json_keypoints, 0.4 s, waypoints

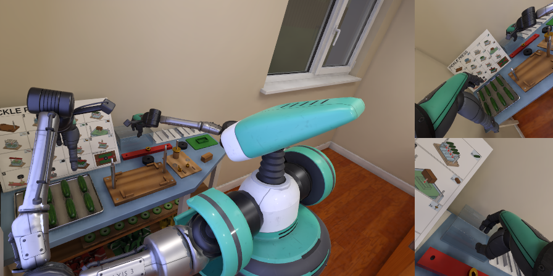R 778 48 106, 31 -3 -95, 95 -9 31, 30, tips 15 24 124, 24 70 125, 6 70 125, -10 40 66, -21 39 59. L 449 385 306, 0 0 -100, -99 17 0, 96, tips 15 12 123, 21 -106 124, 4 -106 125, -13 -107 122, -28 -104 102. Base. Camera -139 474 718, 61 -60 -52, -63 -76 15
{"right": {"points": [741.5, 51.9, 219.8, 754.6, 50.4, 97.9, 802.2, 45.9, 113.4], "thumb": [15.0, 24.5, 124.4], "index": [23.8, 69.7, 125.4], "middle": [6.0, 69.7, 125.3], "ring": [-9.9, 40.2, 65.9], "little": [-20.9, 38.7, 59.3]}, "left": {"points": [448.9, 385.5, 426.3, 391.5, 395.0, 306.4, 505.9, 375.7, 306.2], "thumb": [15.0, 12.0, 123.1], "index": [21.1, -105.7, 124.2], "middle": [4.0, -106.2, 125.3], "ring": [-12.5, -106.9, 121.5], "little": [-28.1, -104.4, 102.2]}, "base": [0.0, 0.0, 0.000]}

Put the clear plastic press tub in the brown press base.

{"right": {"points": [739.7, 51.7, 176.5, 753.0, 49.7, 54.7, 799.9, 44.1, 70.0], "thumb": [15.0, 25.2, 123.9], "index": [23.8, 69.5, 125.1], "middle": [6.5, 69.7, 125.3], "ring": [-10.8, 40.4, 66.2], "little": [-21.5, 38.7, 59.0]}}
